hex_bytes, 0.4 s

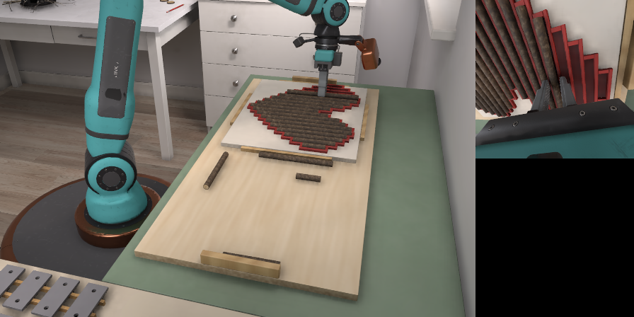R 232 554 1261, -5 98 -19, 28 20 94, 21. Camera 603, -1 52 85, 100 2 0

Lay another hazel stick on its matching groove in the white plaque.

8048007898098067FCC03
